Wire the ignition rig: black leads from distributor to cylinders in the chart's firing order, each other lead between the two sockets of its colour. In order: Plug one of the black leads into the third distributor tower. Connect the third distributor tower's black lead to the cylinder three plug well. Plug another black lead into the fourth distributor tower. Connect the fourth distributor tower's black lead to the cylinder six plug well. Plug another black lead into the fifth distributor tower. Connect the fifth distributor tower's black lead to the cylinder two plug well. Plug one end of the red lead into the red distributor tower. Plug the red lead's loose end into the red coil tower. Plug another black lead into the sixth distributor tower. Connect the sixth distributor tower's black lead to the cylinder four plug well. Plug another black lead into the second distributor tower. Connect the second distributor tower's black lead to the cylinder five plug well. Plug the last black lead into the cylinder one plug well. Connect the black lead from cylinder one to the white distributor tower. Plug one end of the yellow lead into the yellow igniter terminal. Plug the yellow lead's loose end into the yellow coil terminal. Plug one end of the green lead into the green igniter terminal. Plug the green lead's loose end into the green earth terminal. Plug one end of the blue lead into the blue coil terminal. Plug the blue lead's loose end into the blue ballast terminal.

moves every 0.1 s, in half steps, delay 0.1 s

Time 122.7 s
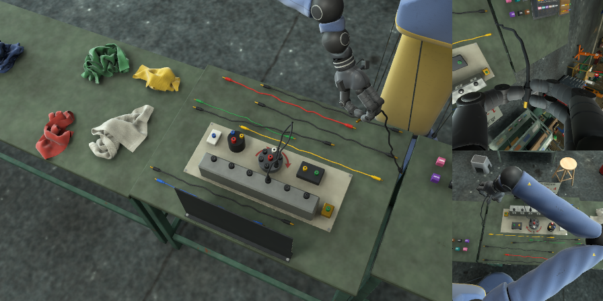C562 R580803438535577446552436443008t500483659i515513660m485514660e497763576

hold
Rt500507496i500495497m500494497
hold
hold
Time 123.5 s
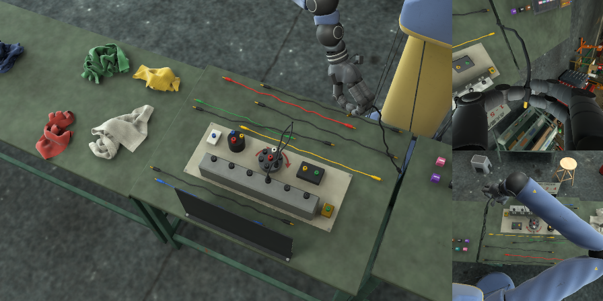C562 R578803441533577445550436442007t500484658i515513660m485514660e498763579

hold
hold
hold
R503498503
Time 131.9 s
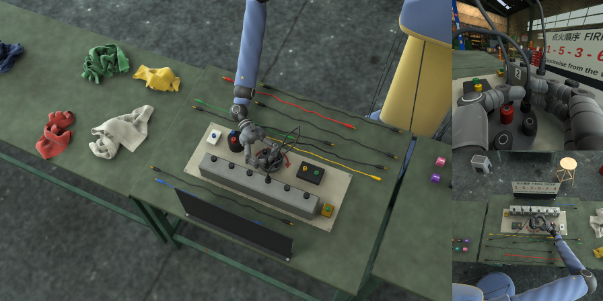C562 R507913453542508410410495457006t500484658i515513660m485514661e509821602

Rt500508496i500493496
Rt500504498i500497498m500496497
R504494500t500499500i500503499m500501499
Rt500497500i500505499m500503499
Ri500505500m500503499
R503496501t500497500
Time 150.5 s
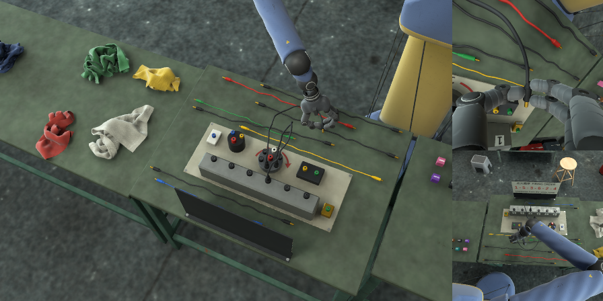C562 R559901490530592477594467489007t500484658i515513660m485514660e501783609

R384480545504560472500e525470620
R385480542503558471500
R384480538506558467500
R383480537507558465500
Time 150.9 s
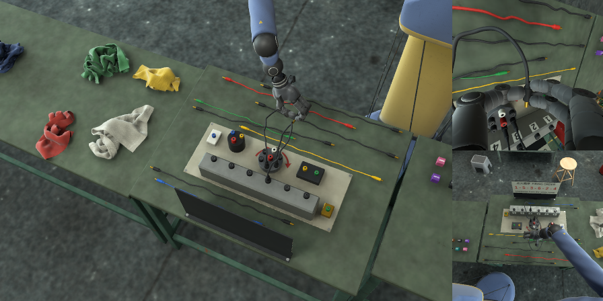C562 R533897499537585464569448449007t500484658i515513660m485514660e506778631

R382480535507558460500
R381480531506556458500
R381482527507554456500
R379482521508552453500
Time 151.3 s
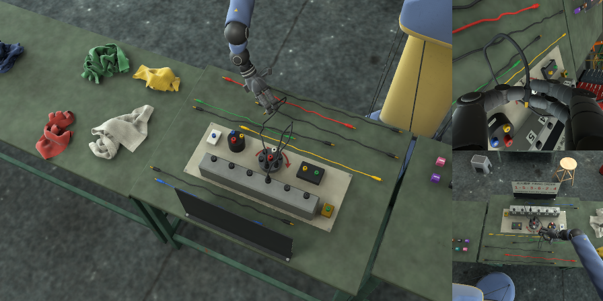C562 R506893506544575451522437425008t500484658i515513660m485514660e509776640

R382482513509550449500
R382482502507548445500
R385484490506544443500e480528443
R392486472505540441500
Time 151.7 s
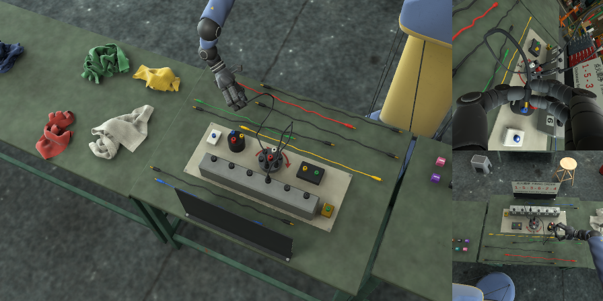C562 R478889507551558437468445423008t500484658i515513660m485514660e507780633

R406488447503532445500
R421496427499528446500
R439500408494522450500
R453504400492516456500
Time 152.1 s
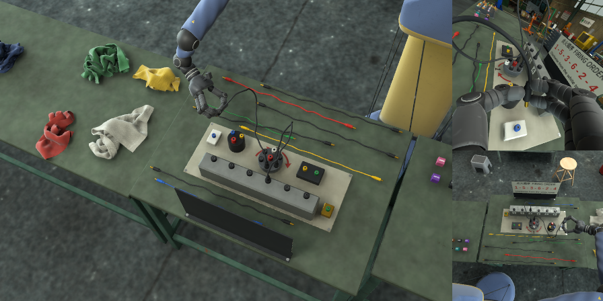C562 R458887495556536426432468433008t500484658i515513660m485514660e503795612

R469506400493512462500e509602377
R478508407492510466500e516596385
R484508416492508471500e523592380
R502516417494506476500e528584375
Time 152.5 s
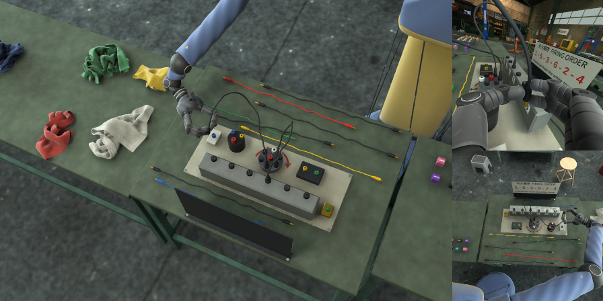C562 R449888475558515420421487440008t500484658i515513660m485514660e505814588

R516524415494506481500e533574377
R527526430495504489500
R530522453498502496500
R523510477
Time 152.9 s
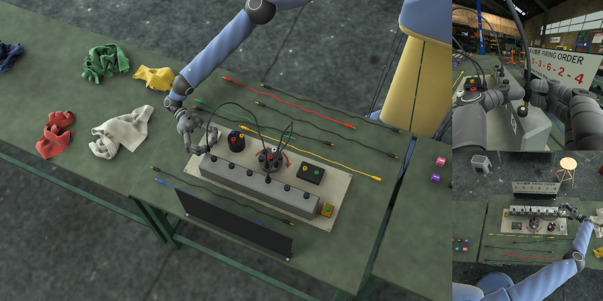C562 R451894459558506419419495442008t500484658i515513660m485514660e510824573

hold
hold
hold
R506496498
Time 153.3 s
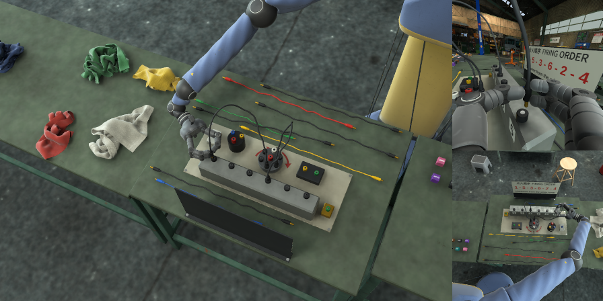C562 R453895457558506418419495442008t500484658i515513660m485514660e510824573

R506498499
R506502504
R506504508
R508504508
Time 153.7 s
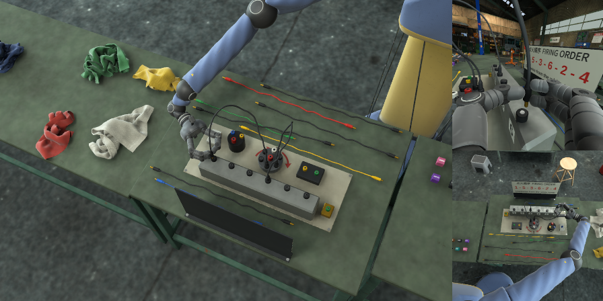C562 R453896457558506418419495442008t500484658i515513660m485514660e510825572

R508504508
R507504506
R506502504
R509500501
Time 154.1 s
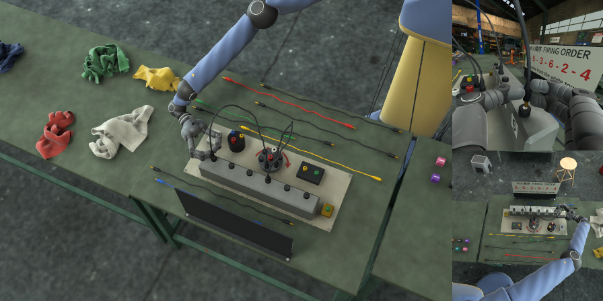C562 R453898458557506418418495442008t500484658i515513660m485514660e511826572

R508500499
R507500497
R507500497
R508500499
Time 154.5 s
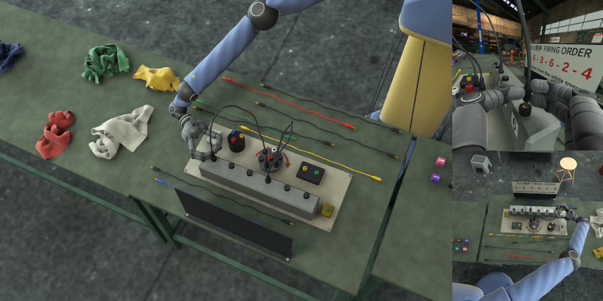C562 R454899457557506418419495442007t500484658i515513660m485514659e511826571

R505494502
hold
hold
hold
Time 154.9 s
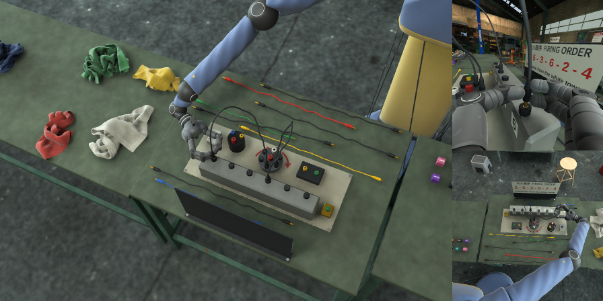C562 R454899457557506418419495442007t500484658i515513660m485514659e511826571

hold
hold
R506496504
R507498506
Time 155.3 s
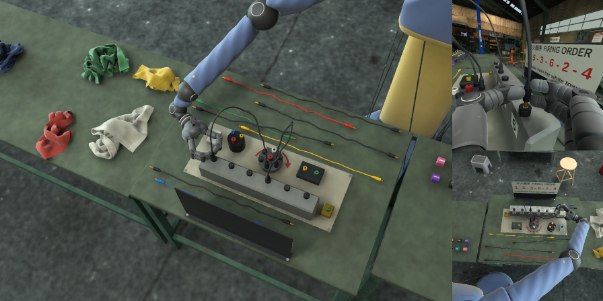C562 R454899457557506418419495442007t500484658i515513660m485514659e511826571

R505498507
R506500504
R508504503
R508506503
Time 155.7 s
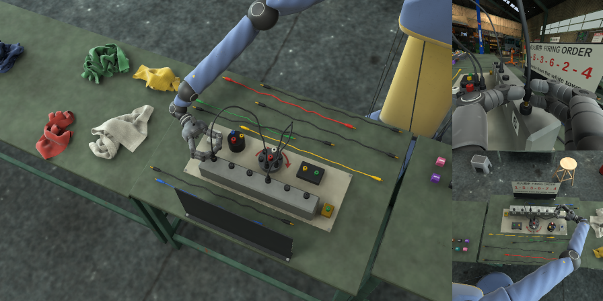C562 R454900458557506418419495442007t500484658i515513659m485514660e511827571

R505506502
R505508502t500502499m500497499
R507510501
hold
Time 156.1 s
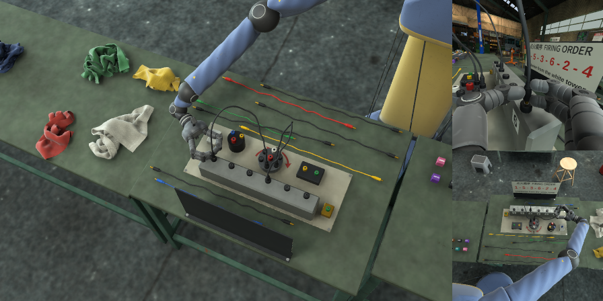C562 R454901458558506418419495442007t500484658i515513659m485514660e512828569

R505494502500500500500
hold
R507494501
hold
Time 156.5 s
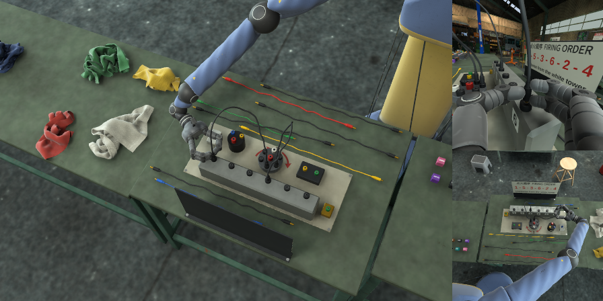C562 R454901458558506418419495442007t500484658i515513660m485514660e512828569

hold
hold
hold
R508494503502500499500t500501500i500499500m500499500
Rt500499500i500501500m500501500
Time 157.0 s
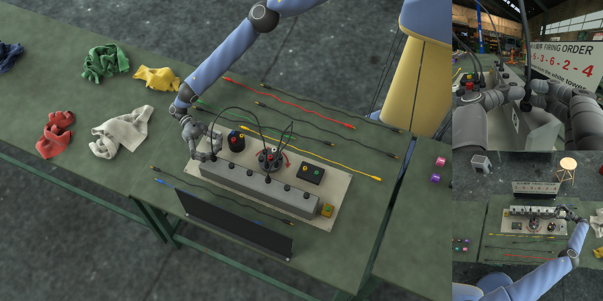C562 R454901458558506419419495442007t500484658i515513660m485514660e512827570

Rt500498500i500502500m500501500
Rt500497500i500502500m500502500
Rt500498500
Ri500501500
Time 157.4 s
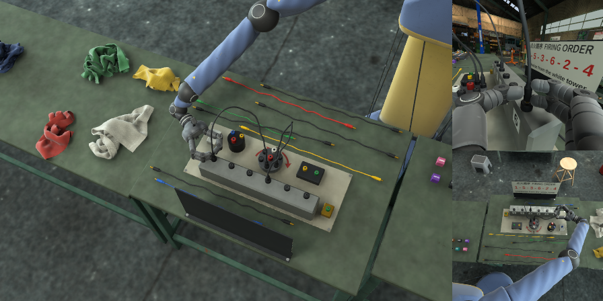C562 R454901458558506419419495442012t500482658i515515660m485517660e512827570

hold
R506494499503502503500
R508492499506502504500
R506488499506500504500t500501501
R507488497506500504500t500501500i500499500m500499499
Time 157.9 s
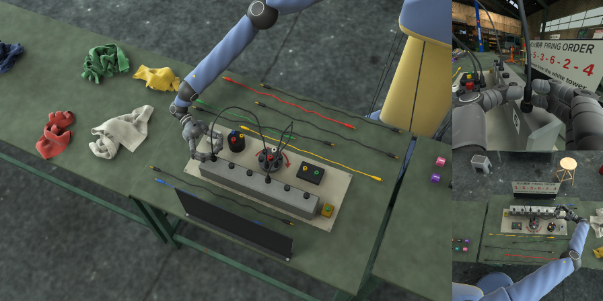C562 R454901458557510418418496442012t500482658i515516660m485517660e510824573

R507488497507500506500t500504499i500497499m500496499
R506490499t500507497i500495498m500494498
Rt500507496i500495497m500493497
Ri500495498
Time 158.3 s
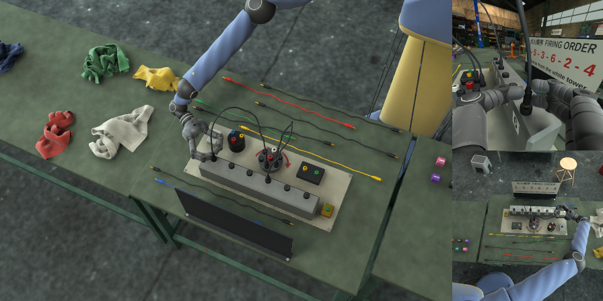C562 R455900457557514419419495442008t500484658i515514659m485516660e509822576

Rt500508496i500494497m500492496
Rt500513493i500489495m500487494
Rt500517490i500486493m500484492
hold
Rt500517490m500484492
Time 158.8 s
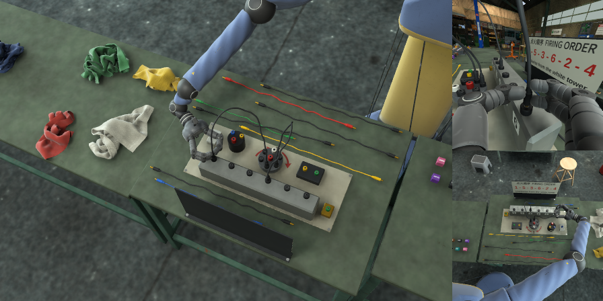C562 R455900457557514419419495442006t500486657i515512659m485515659e509822576

Ri500486493
Ri500486492
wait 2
R504500500
R504508498
R504518498
R504528500
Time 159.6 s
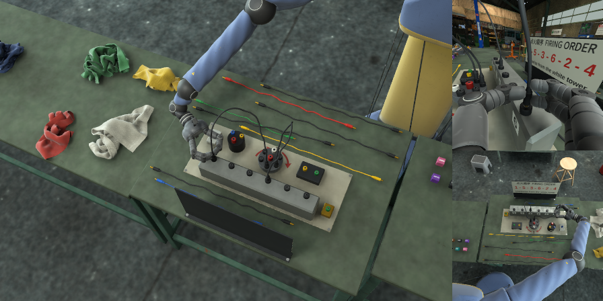C562 R454900457557514419419495442005t500486657i515513659m485515659e509823573

R504532500
R504530500
R504532500
hold
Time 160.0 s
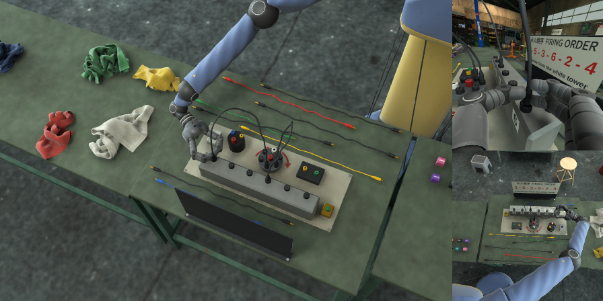C562 R454902457557514419419494442005t500486657i515513659m485515659e511824569

R504522500
R504508498
R504504498
R506504499
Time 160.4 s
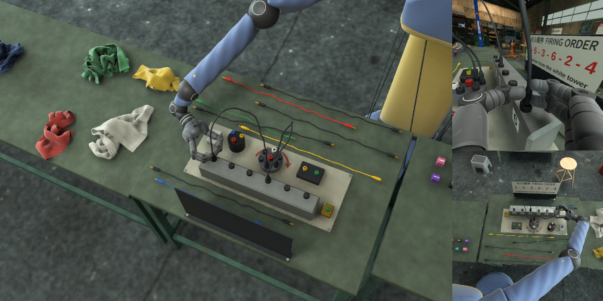C562 R454902457557515419419495442005t500485657i515512659m485514659e510823571

R506504499
hold
hold
R506502499
